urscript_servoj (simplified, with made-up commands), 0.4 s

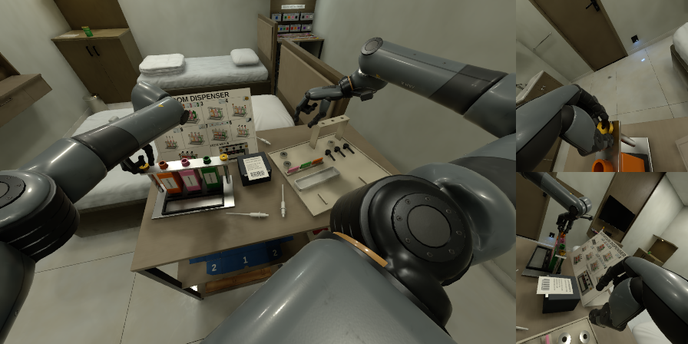R joints 107 132 -109 102 147 -60 -52, 432 -501 242, 16 30 -94, 82 48 29, 19, tips 17 22 124, 26 72 125, 6 44 75, -13 40 67. L joints 96 5 -88 41 82 -111 142, 653 3 159, 0 0 -100, 2 -100 0, 22, tips 17 -27 124, 25 -67 125, 6 -64 125, -13 -40 66. Torso joints 610. Base. Head -38 48. Camera 112 -49 563, 53 -41 -74, -61 -79 0
right: servoj([1.8729, 2.3021, -1.9082, 1.7890, 2.5582, -1.0491, -0.9117])
right: rq_move(204)
right: set_thumb([0.017, 0.022, 0.124])
right: set_index([0.026, 0.072, 0.125])
right: set_middle([0.006, 0.044, 0.075])
right: set_ring([-0.013, 0.040, 0.067])
left: servoj([1.6768, 0.0823, -1.5383, 0.7115, 1.4225, -1.9370, 2.4765])
left: rq_move(197)
left: set_thumb([0.017, -0.027, 0.124])
left: set_index([0.025, -0.067, 0.125])
left: set_middle([0.006, -0.064, 0.125])
left: set_ring([-0.013, -0.040, 0.066])
set_torso([0.610])
set_base([0.000, 0.000, 0.0000])
set_head([-0.6623, 0.8373])

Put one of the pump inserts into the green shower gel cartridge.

right: servoj([1.8730, 2.3010, -1.9089, 1.7878, 2.5585, -1.0490, -0.9122])
right: set_thumb([0.016, 0.022, 0.124])
right: set_middle([0.006, 0.044, 0.074])
left: servoj([1.6621, 0.3103, -1.5469, 1.1417, 1.3114, -1.8113, 2.3248])
left: rq_move(247)
left: set_thumb([0.020, -0.056, 0.114])
left: set_index([0.024, -0.051, 0.120])
left: set_middle([0.006, -0.051, 0.119])
left: set_ring([-0.013, -0.040, 0.063])
set_base([0.000, 0.000, -0.0001])
